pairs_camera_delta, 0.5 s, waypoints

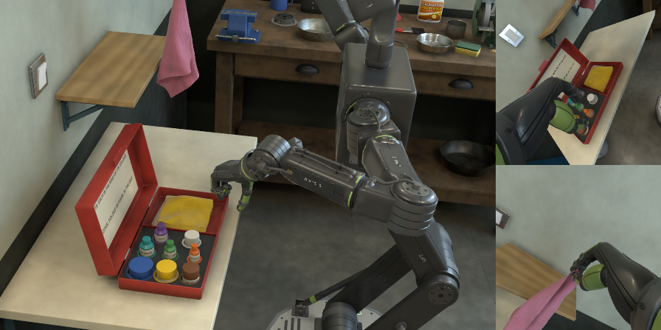R -181 -500 1849, -54 68 50, -83 -52 -21, 0, tips 17 42 123, 25 53 125, 7 52 124, -10 43 56, -22 42 51. L -37 80 1581, -12 80 58, 70 48 -52, 39, tips 15 -20 125, 23 -74 125, 6 -74 125, -10 -40 66, -22 -40 59. Base. Camera 1965, 5 -85 -53

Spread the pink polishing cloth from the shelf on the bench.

R: position x=+0 y=+0 z=+0 thumb thumb_x=+1 thumb_y=+17 thumb_z=-7 index index_x=-3 index_y=-10 index_z=-4 middle middle_x=-1 middle_y=-7 middle_z=-4 ring ring_x=+0 ring_y=-1 ring_z=+0 little little_x=+1 little_y=+0 little_z=+1 | L: position x=+0 y=+0 z=+0 rotation rx=-0.1 ry=+0.0 rz=+0.0 grip=+1 thumb thumb_x=+0 thumb_y=+0 thumb_z=+0 index index_x=+0 index_y=+1 index_z=+0 middle middle_x=+0 middle_y=+0 middle_z=+0 ring ring_x=+0 ring_y=+0 ring_z=+0 little little_x=+0 little_y=+0 little_z=-1 | base forward=+0 left=+0 turn_left=+0.0
